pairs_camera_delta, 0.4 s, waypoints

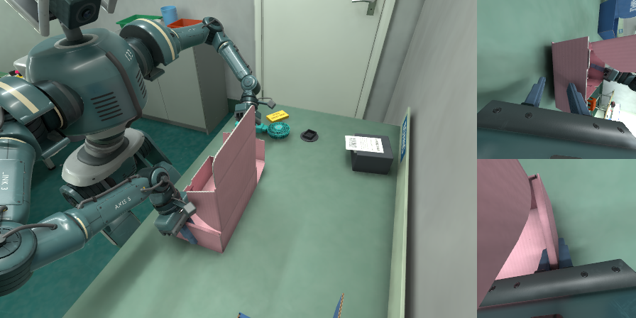R -120 212 750, 39 78 49, -39 63 -68, 9. L 27 -63 980, -9 98 -17, -55 -19 -82, 43. Base. Camera 676, -6 -75 -66

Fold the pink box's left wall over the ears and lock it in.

R: position x=-3 y=+6 z=+7 rotation rx=+0.2 ry=-0.6 rz=+0.1 grip=-4 | L: position x=-18 y=+24 z=-51 rotation rx=-10.9 ry=+0.5 rz=+6.7 grip=+25 | base forward=+0 left=+0 turn_left=+0.0
